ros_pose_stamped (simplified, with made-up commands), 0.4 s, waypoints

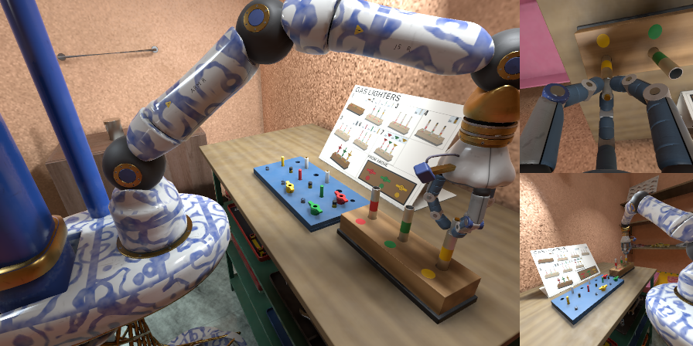R 526 -332 154, 1 0 -100, 63 77 1, 9, tips 0 -12 146, 12 7 146, -10 6 146. Base. Camera 102 -544 456, 33 83 -45, 92 -40 -6
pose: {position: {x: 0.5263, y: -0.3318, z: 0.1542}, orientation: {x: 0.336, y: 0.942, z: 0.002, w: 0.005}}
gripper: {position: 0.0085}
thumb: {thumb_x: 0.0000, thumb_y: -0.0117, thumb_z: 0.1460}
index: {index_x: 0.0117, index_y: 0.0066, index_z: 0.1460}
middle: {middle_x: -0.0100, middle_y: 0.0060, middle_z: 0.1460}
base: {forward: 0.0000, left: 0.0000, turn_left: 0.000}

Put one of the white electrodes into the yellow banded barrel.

pose: {position: {x: 0.5264, y: -0.3318, z: 0.1554}, orientation: {x: 0.336, y: 0.942, z: 0.002, w: 0.005}}
gripper: {position: 0.0141}
thumb: {thumb_x: 0.0000, thumb_y: -0.0149, thumb_z: 0.1463}
index: {index_x: 0.0141, index_y: 0.0079, index_z: 0.1464}
middle: {middle_x: -0.0120, middle_y: 0.0070, middle_z: 0.1460}
base: {forward: -0.0002, left: 0.0001, turn_left: 0.000}
